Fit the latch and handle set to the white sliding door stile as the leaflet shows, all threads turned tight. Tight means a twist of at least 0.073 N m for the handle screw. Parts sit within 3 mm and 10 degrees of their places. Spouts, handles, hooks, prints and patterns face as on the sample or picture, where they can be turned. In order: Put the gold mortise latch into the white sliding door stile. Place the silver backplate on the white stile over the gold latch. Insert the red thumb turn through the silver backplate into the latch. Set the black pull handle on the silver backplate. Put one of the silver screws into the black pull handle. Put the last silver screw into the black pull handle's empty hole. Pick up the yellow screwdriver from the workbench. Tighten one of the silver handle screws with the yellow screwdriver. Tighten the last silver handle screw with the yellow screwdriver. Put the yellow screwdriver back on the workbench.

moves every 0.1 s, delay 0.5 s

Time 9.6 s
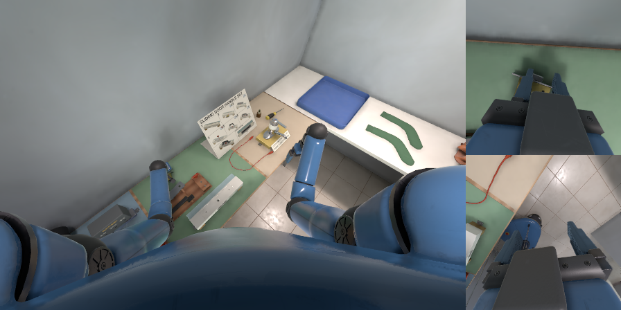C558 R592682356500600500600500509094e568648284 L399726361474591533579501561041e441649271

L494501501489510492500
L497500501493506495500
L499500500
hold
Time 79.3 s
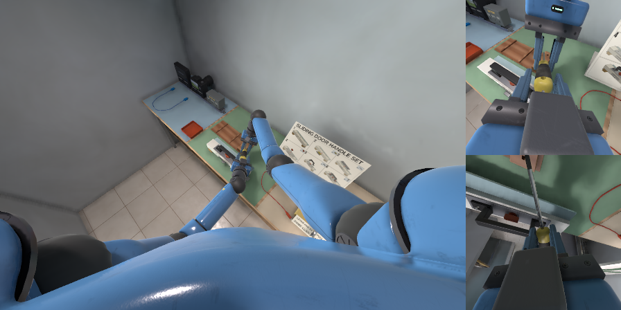C558 R524696377474591469595518473026e550627318 L522689368518543588595517472047e460652256

hold
hold
L500500500500500500476
hold
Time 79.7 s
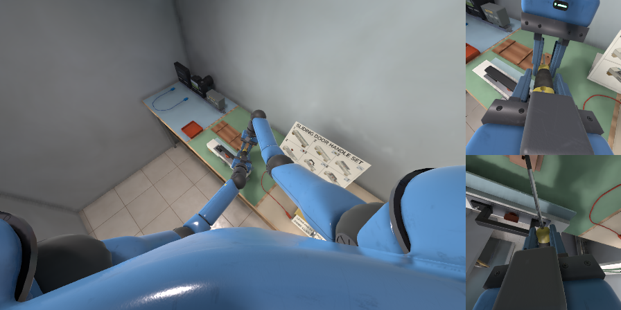C558 R524696377474591469595518473026e550627318 L523691372518543588594517472047e463651260

hold
hold
hold
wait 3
R500500500500500500514
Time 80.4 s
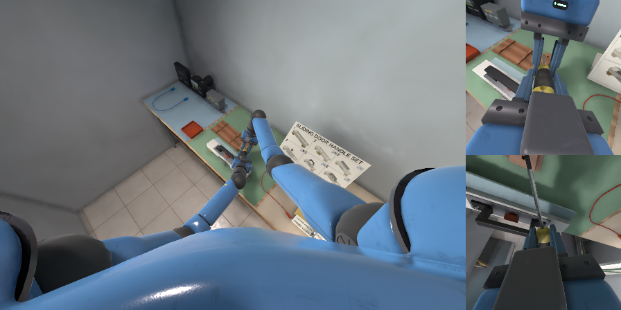C558 R524696377474591469595518473026e550627318 L523691372518543588594517472034e463651260

hold
hold
hold
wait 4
R502492502
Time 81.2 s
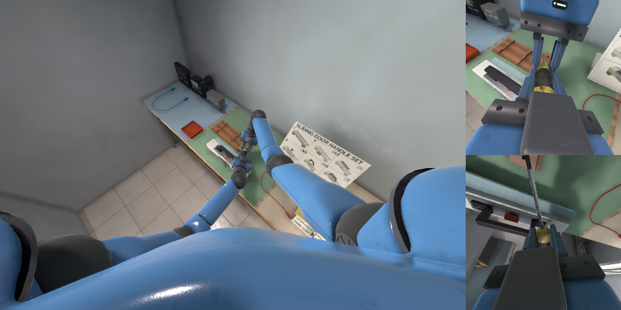C558 R524696377474591469594518472033e550627318 L523691372518543588594517472033e463651260

R505484505
R507477508
R509474508
R516482505502499498500
R526495499505499496500 L500499500499500499500
R540509493508500493500 L498498501497498496500
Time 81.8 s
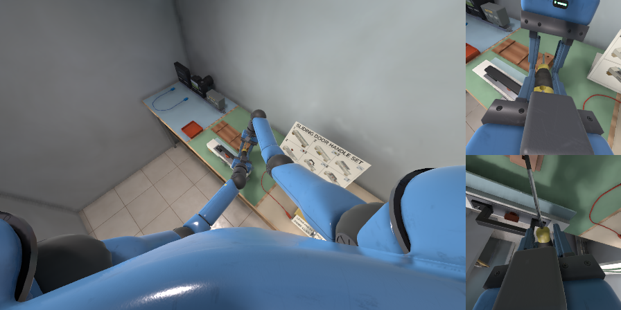C558 R524695378474591468595518473040e550627318 L523691372518543588594517472033e463651260

R551517490511500491500 L495496503494495491500
R555522487513500490500 L490493507489488482500
R555524486513500489500 L484489511483482474500
R550523488511500490500 L480487513478476468500
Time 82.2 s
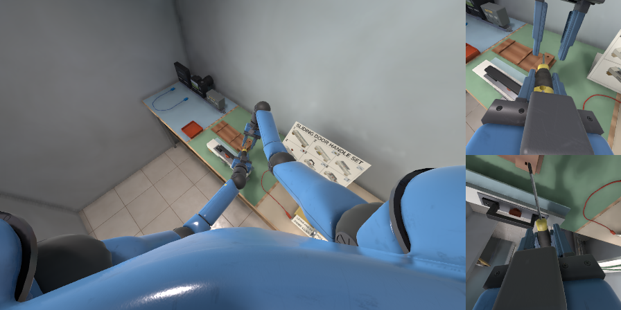C558 R529685381475592470595517473040e552626319 L523691372518543588594517472033e463651260

R543520490510500492500 L478486515476471466500
R528514493507500494500 L478486515476468467500
R515507496503500496500 L478485515476465469500
R506502499 L477485514476462471500
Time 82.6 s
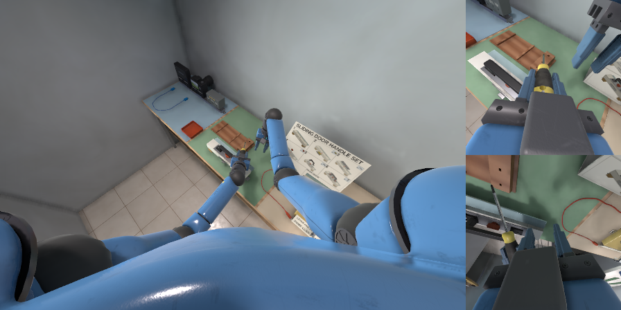C558 R549692377487598485596509475040e558637306 L521690374517549585598500480033e463651261

L477485514477461474500
L477485514478459477500
L477485514478456480500
L477485513479454483500
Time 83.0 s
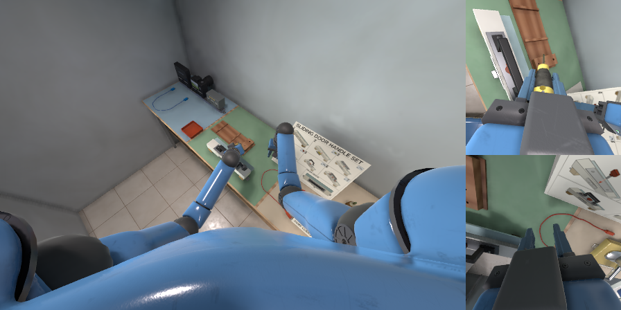C558 R568700372499600499597501476040e562644293 L512684380514570570584454529033e464649269

L478486513479453486500
L478488513480453489500
L478490512481452492500
L480495511483454495500
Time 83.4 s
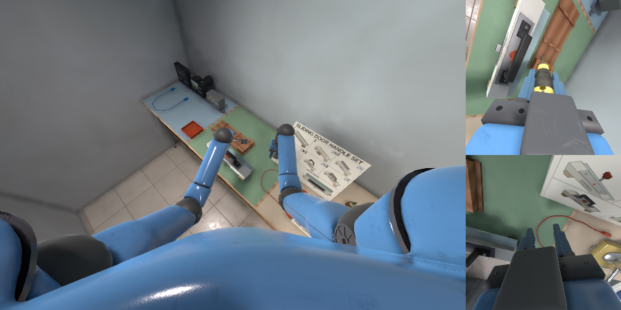C558 R569701372500600500597500476040e562645292 L502677387510587549528450582033e467642285

L483499509485459498500
L489502506490470500500
L493503503494481501500
L497502500497491501500
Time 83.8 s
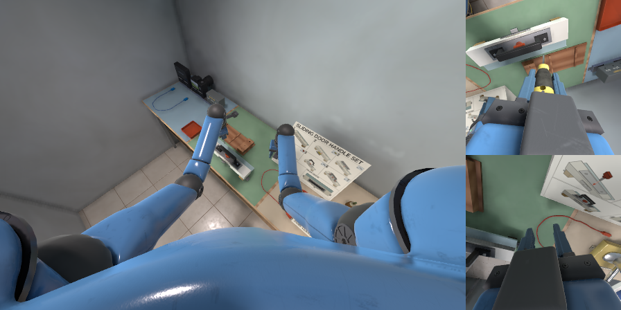C558 R569701372500600500597500476040e562645292 L492672393504597524456480588033e468630303

hold
hold
hold
L501504501500502500500
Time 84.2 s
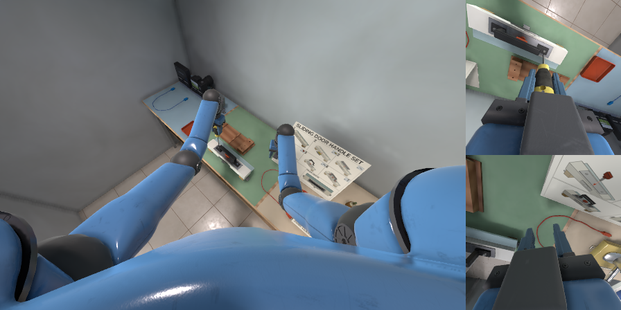C558 R569701372500600500597500476040e562645292 L485671397501600502413499550033e467615317

L501508501500505500500
L500508500500513499500
L500506500500524499500
L501503499501539500500
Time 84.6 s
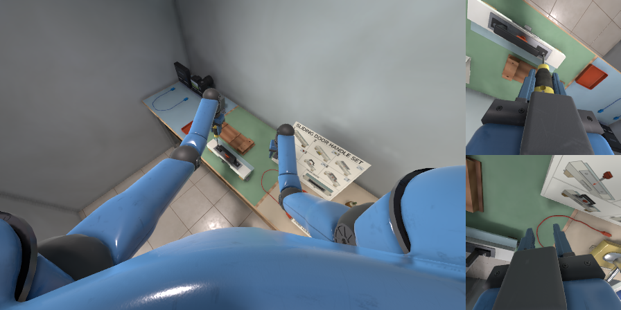C558 R569701372500600500597500476040e562645293 L484671397500600500409500542033e467613319

L501504498501552500500
L501504499500558500500
L500503499500559500500
L500503499500560500500
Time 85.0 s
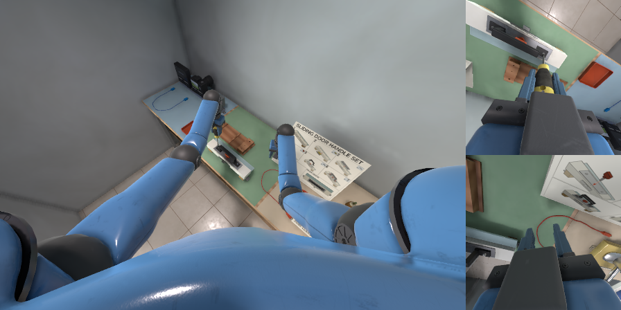C558 R569701372500600500597500476040e562645292 L484674397500600500414500551033e467613319

L500503498500560500500
L499503498500559500500
L499503499500559500500
L498503499499560500500
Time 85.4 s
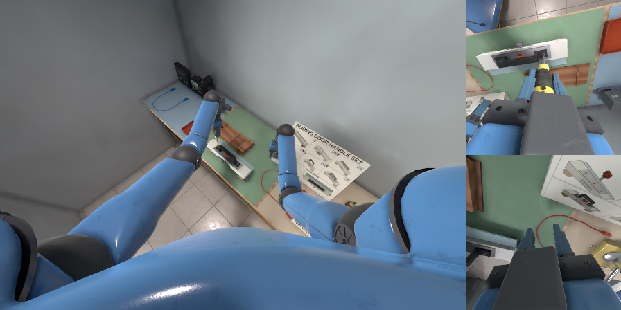C558 R569701372500600500597500476040e562645293 L484674397500600500469500595033e467613319

L498503499500560500500
L498503499500559500500
L498503500500559500500
L498503500500560500500
